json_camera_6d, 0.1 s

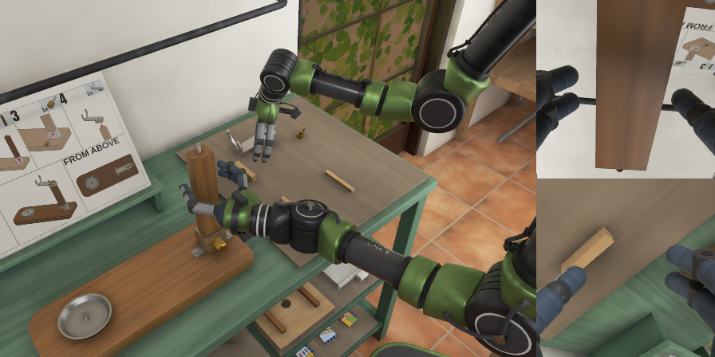R -24 -74 1196, -19 88 43, 11 46 -88, 61, tips 0 -40 146, 12 39 146, -12 38 147. L -125 2 929, -64 -51 58, -77 43 -47, 72, tips 0 45 145, 12 -44 147, -12 -44 147. Base. Camera 859, -1 -74 -67
{"right": {"position": [-0.024, -0.074, 1.196], "rotation": [0.975, 0.116, 0.187, 0.115, 0.457, -0.882], "gripper": 0.061, "thumb": [0.000, -0.040, 0.146], "index": [0.012, 0.039, 0.146], "middle": [-0.012, 0.038, 0.147]}, "left": {"position": [-0.125, 0.002, 0.929], "rotation": [0.015, 0.743, 0.669, -0.771, 0.435, -0.465], "gripper": 0.072, "thumb": [0.000, 0.045, 0.145], "index": [0.012, -0.044, 0.147], "middle": [-0.012, -0.044, 0.147]}, "base": [0.000, 0.000, 0.000]}

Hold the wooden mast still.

{"right": {"position": [-0.023, -0.126, 1.253], "rotation": [0.965, -0.110, 0.238, 0.258, 0.562, -0.786], "gripper": 0.061, "thumb": [0.000, -0.040, 0.145], "index": [0.012, 0.039, 0.146], "middle": [-0.012, 0.038, 0.146]}, "left": {"position": [-0.125, 0.003, 0.929], "rotation": [0.015, 0.743, 0.669, -0.771, 0.434, -0.465], "gripper": 0.072, "thumb": [0.000, 0.045, 0.145], "index": [0.012, -0.044, 0.147], "middle": [-0.012, -0.044, 0.147]}, "base": [0.000, 0.000, 0.000]}
